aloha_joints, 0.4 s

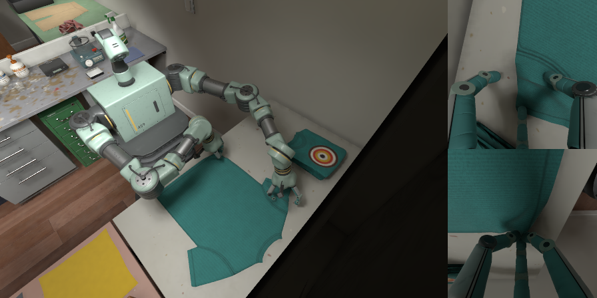R joints 83 -1 -85 106 -129 94 108, 361 170 35, 0 32 -95, -87 47 16, 0, tips 0 -12 146, 3 3 148, -6 1 149. L joints 93 21 -104 51 -110 80 -112, 719 214 23, 28 0 -96, -48 -86 -14, 84, tips 0 50 147, 43 -25 147, -43 -25 146. Torso joints 248. Base. Camera 896 -237 901, -48 39 -78, 69 72 -6
[1.630, 0.364, -1.821, 0.882, -1.920, 1.395, -1.960, 0.59, 0.000, 0.050, 0.147, 0.043, -0.025, 0.147, -0.043, -0.025, 0.146, 1.446, -0.015, -1.482, 1.845, -2.259, 1.645, 1.881, 0.00, 0.000, -0.012, 0.146, 0.003, 0.003, 0.148, -0.006, 0.001, 0.149, 0.248, 0.000, 0.000, 0.000]

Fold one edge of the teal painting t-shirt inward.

[1.628, 0.367, -1.822, 0.899, -1.926, 1.389, -1.941, 0.11, 0.000, 0.020, 0.140, 0.007, -0.005, 0.136, -0.008, -0.004, 0.135, 1.445, -0.015, -1.482, 1.844, -2.259, 1.645, 1.881, 0.36, 0.000, 0.019, 0.125, -0.036, -0.020, 0.106, 0.036, -0.021, 0.105, 0.248, 0.000, 0.000, 0.000]
